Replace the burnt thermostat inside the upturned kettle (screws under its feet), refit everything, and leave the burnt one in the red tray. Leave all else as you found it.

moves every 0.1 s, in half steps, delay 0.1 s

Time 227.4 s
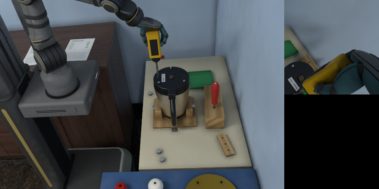C542 R488640471502600500599498511035t519513604i517562605m502560605e389588493

R539476554502534500500
R552486574502542500500t497534489m502487495
R558496585502544498500
R552500576503544496500
R541504558505540497500
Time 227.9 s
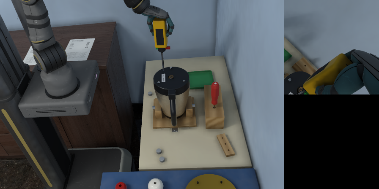C542 R496636482501600500599499489035t516513605i517562605m503561605e391588492

R525514533503528496500
R513524517502516498500t498534489
R505522505
hold
hold
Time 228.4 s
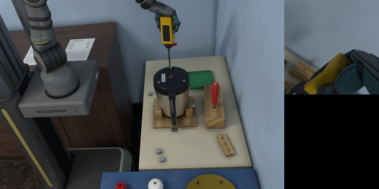C542 R501640490503600501596497471035t513513605i518562605m504562605e396589488

hold
hold
R500498498507500497500
R498496498511500496500
R498496498513500494500
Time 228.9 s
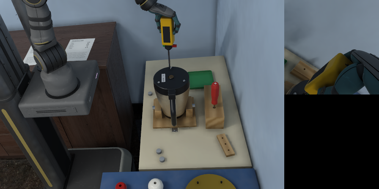C542 R501640490503600502596497471036t512513604i518562605m504562605e396589488

R498496498513500496500
Rt503534489
hold
R500498498502500498500
hold
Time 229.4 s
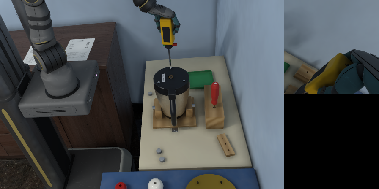C542 R501640490506599509596497471036t512513605i518562605m504562605e394588490

hold
hold
R501498496
R501502496
R503504496
R502508498
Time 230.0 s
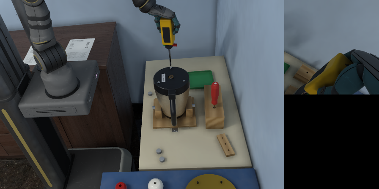C542 R501641490507599510596496471036t512513605i518562605m504562605e394588490

R500508498
R500508498
hold
hold
hold
R500504500
